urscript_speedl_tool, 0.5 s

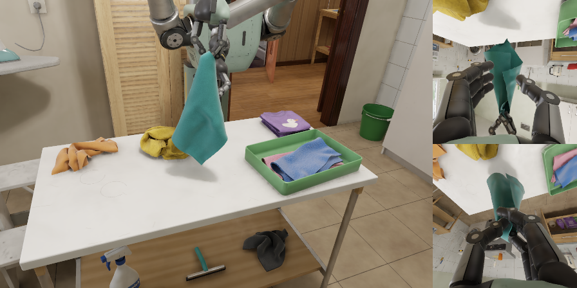R -18 220 814, -10 94 -33, 99 11 1, 0, tips 0 -2 144, 23 -5 144, 0 12 150, -23 -5 144. L -10 372 942, -13 45 -88, 99 1 -14, 40, tips 0 29 145, 23 -28 147, 0 -28 146, -23 -28 147. Base. Camera 1374, 2 51 86, 100 -3 0

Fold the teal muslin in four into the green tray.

speedl(in_tool([0.000, -0.003, 0.000, 0.00, 0.00, 0.00]), a=5) # right
rq_move(255) # right
set_thumb([0.000, 0.000, 0.000]) # right
set_index([0.000, 0.000, 0.000]) # right
set_middle([0.000, 0.000, 0.000]) # right
set_ring([0.000, 0.000, 0.000]) # right
speedl(in_tool([-0.020, -0.026, 0.035, -0.11, 0.03, -0.05]), a=5) # left
rq_move(169) # left
set_thumb([0.000, 0.003, 0.000]) # left
set_index([0.000, -0.003, 0.000]) # left
set_middle([0.000, -0.003, 0.000]) # left
set_ring([0.000, -0.003, 0.000]) # left
set_base([0.000, -0.001, -0.002])
